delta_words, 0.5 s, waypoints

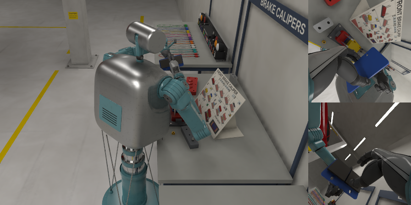R 124 735 1649, -2 18 98, -26 -95 17, 59, tips 15 10 125, 24 84 125, 6 84 125. L 120 760 1717, 5 -21 -98, -25 -95 19, 71, tips 15 -5 125, 24 -91 125, 6 -91 125. Base. Camera 1074, 1 53 85, 100 -1 0

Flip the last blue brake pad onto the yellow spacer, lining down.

R right 155 down 7 near 71 tipnear 27 cw 7 tipleft 15 close 1t500500500i500500500m500500500 L right 10 up 2 near 26 tipaway 6 ccw 1 tipright 4 close 15t503467496i499519499m500520498 B500500500
